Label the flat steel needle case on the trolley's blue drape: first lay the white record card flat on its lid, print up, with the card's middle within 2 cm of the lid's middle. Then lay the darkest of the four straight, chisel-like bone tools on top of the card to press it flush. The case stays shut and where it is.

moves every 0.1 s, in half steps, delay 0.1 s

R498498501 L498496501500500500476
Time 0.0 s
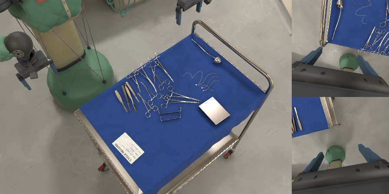C560 R383738408500600500422500438110e258701400 L536743493500600500421500438110e530706619

L488502486499500498500
L475508459496500497500
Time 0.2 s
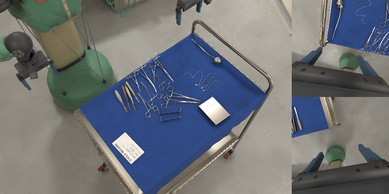C560 R383738408500600500421500438110e258701400 L536743493500600500421500438100e530706619

L462516432496498497500
R496498500 L454522413496498496500e506494414
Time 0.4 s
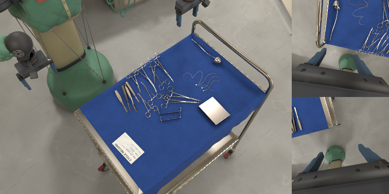C560 R383738408500600500421500438110e258701400 L533745488501600499422500438086e531706616

L451526406496498496500e505494406
L449522407493498495500e502498405
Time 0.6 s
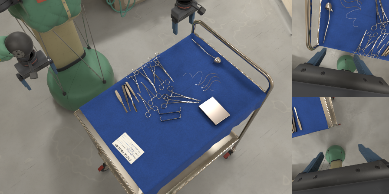C560 R383738408500600500422500438110e258701400 L528748478503600497422500437086e531706608

L450522409493498495500e499500404
R499496503 L451524411493500495500e496502402
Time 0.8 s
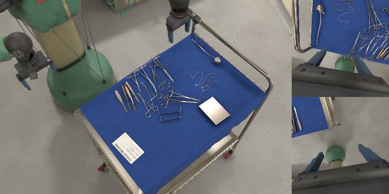C560 R383738407500600500422500438110e258701400 L523750469504600495423500437086e531705599

L449524407493500495500e493502401
L451524406493498495500e489504398
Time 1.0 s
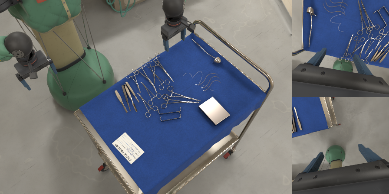C560 R383738408500600500421500438110e258701400 L518753459506600493423501437086e531705591

L451524406494498496500e487508397
L453526410494498496500e483510399
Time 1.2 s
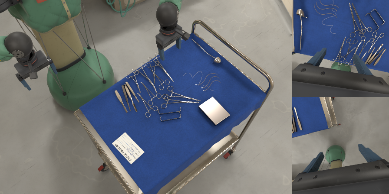C560 R383738407500600500421500438110e258701400 L513756449508599491423500436086e530704581

L451524411495498494500
L449524407493498495500
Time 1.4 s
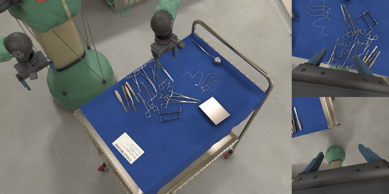C560 R383738407500600500421500438110e258701400 L508759439509599490424500435086e528705572

L451524406493500495500
L454524411493500495500e468512400
